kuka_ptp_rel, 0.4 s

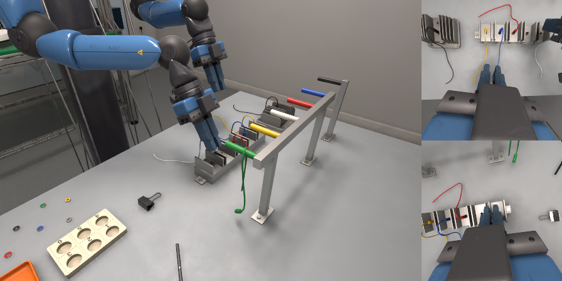R joints -32 1 89 -18 -66 37, 502 -29 91, 50 -2 -86, -3 -100 0, 8. L joints -12 -24 123 0 -72 0, 381 152 148, 45 -9 -89, -21 -98 0, 12. Torso joints 816. Base. Camera 799 -399 424, -52 64 -56, 78 63 -1

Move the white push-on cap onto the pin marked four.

R: PTP_REL {A1 -4.03, A2 3.24, A3 -5.05, A4 -1.93, A5 0.43, A6 4.85}
R: GRIP(0.0)
L: PTP_REL {A1 -0.26, A2 0.03, A3 0.02, A4 -0.17, A5 -0.06, A6 0.26}
L: GRIP(11.4)
